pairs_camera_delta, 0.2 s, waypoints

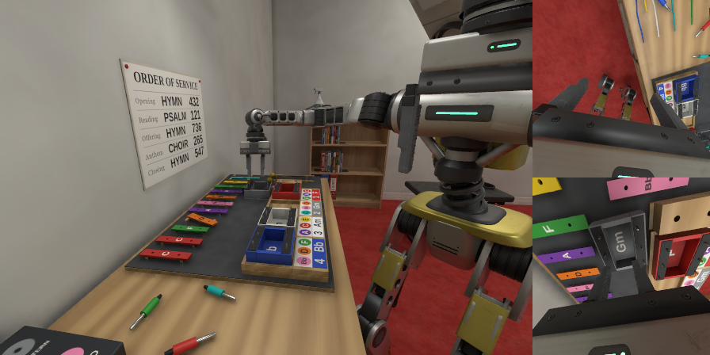R -40 -16 910, 1 100 9, 99 0 -11, 38. L 207 -8 236, 3 96 29, -74 -17 65, 110. Base. Camera 351, -3 -96 -29

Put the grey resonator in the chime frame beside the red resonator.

R: position x=-21 y=+2 z=+13 rotation rx=-2.7 ry=-1.3 rz=+0.1 | L: position x=+0 y=+0 z=+0 | base forward=+0 left=+0 turn_left=+0.0
